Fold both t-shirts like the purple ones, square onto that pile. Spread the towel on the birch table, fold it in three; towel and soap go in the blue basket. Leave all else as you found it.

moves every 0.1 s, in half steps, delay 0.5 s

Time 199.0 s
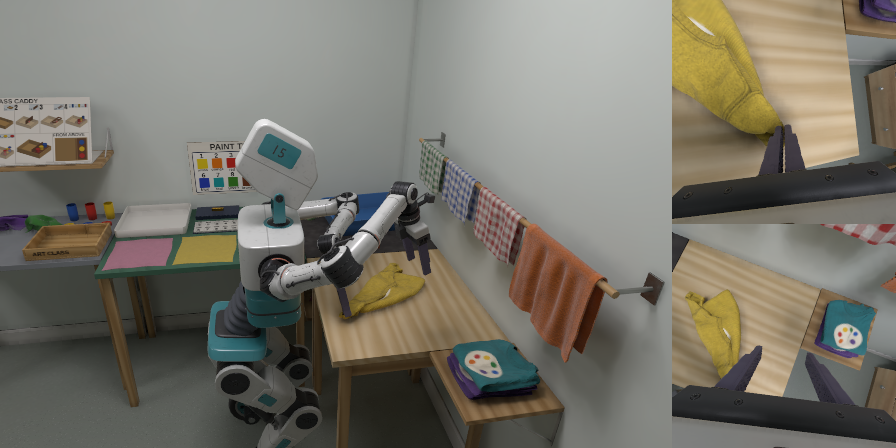C526 R568687557528595511537500407080e506651495 L515751578527594478521472406015e515683666

R493512495502526506500 L504452533507518502500
R493512495500526506500 L504452536508518501500
R492510497500528506500 L506456537508518501500
R493510498502528506496 L507462539508520501500
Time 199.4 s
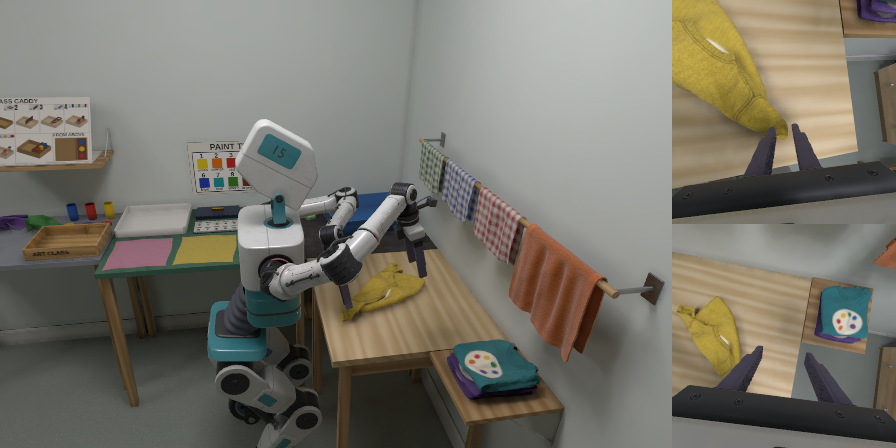C526 R567689557526596508520502402077e505649496 L515741582525596485519480404030e514677666

R492512497502528506500 L508472540508520501500
R489514496501528507500 L511482541508520501500
R490514498501530507500e497492508 L511490543506522500500
R490514498502530506497 L512494545504522499500
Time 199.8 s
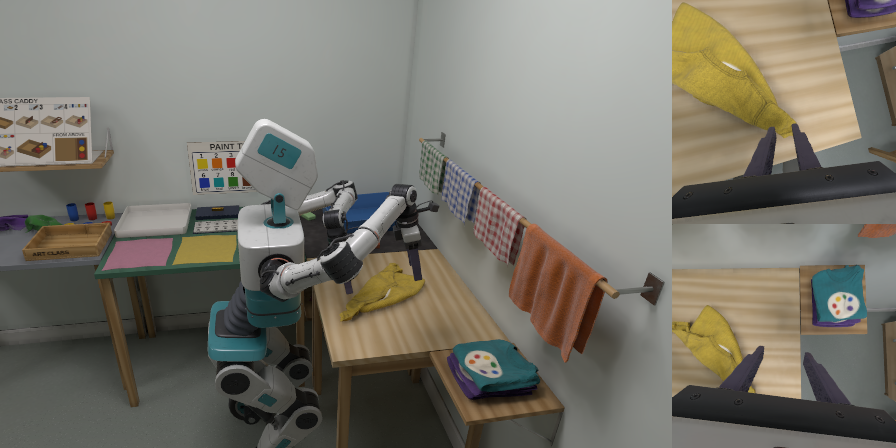C526 R565691556523597503500504400073e506648497 L516731589522597487505485401030e512672672

R490512498501530504500 L513496549503524497500
R489512496500530506500 L514496551503524497500
R489514496501532507500 L515496555502524499500
R489514496501532507496 L518496558502524499500
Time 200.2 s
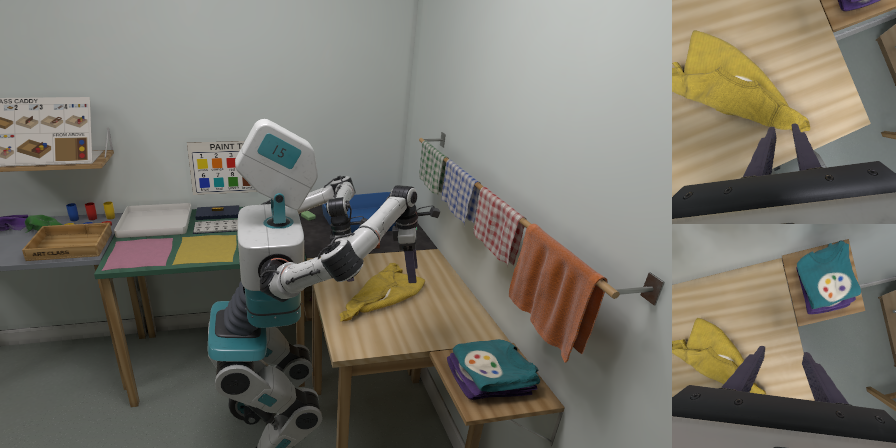C526 R563694555519598500478504403069e506648498 L518724598520597489490491401030e510671679

R487514498502532506500 L519498560503524497500
R487514498502532506500e497494503 L519498560503526497500
R487514498501532507500 L520496557504526499500
R486514499501532507496 L522498557504524499500
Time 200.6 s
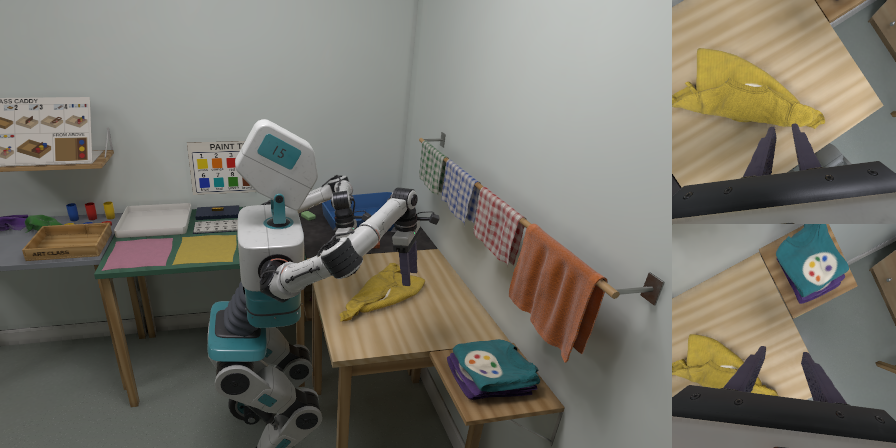C526 R561697555515599497455503411066e506647499 L521723609519597487472493404030e507675690

R487516500504532505500 L524498553502526499500
R486516502507532502500 L524498550502526499500e473510533
R485514505507532502500 L525498547503526497500
R484514509506532500497 L526500543503526497500
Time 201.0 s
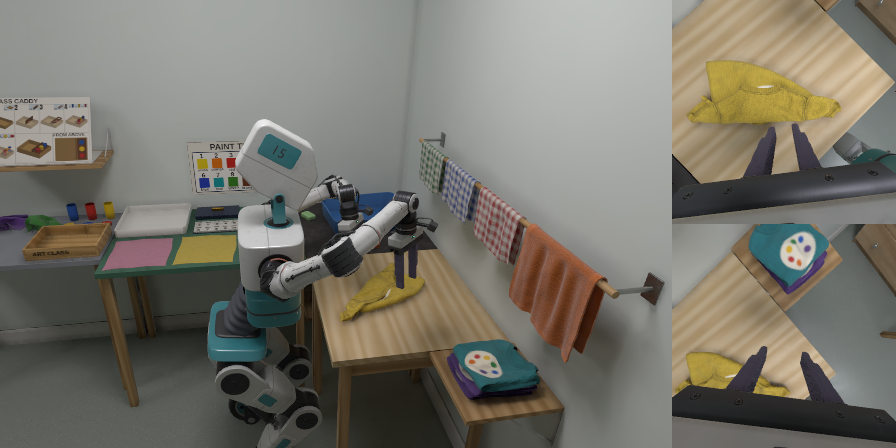C526 R559700554509600495434502425062e506646500 L525722622518597485454495412030e502679703

R482514513506532500500 L527500535503526497500
R482514516507532502500 L527498529503524497500
R480514517507532502500 L528500521503524497500
R480514520506532500497e501508492 L530502514502526499500
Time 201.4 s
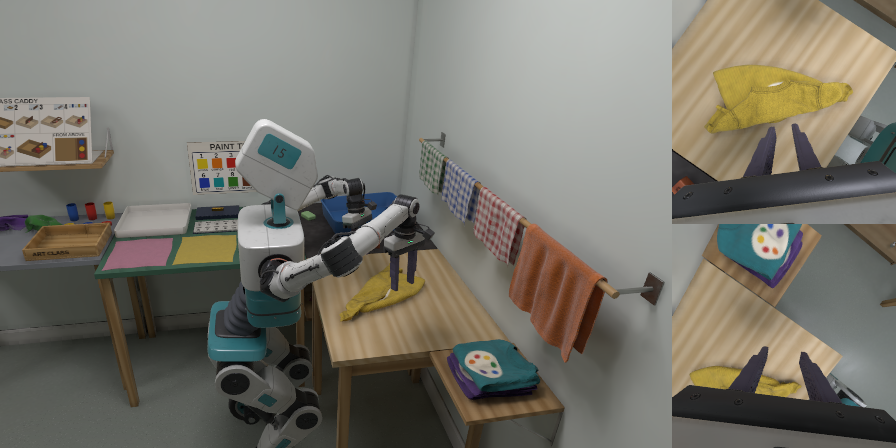C526 R555703554504600496418501443058e505646499 L530722634516597483437496422030e496683711

R478514524507532502500 L528504508502526499500
R480516525507532502500 L526506506502524499500
R480516525506532500500 L526510509499524498500
R479516528507532499497e506512495 L526514509499524498500
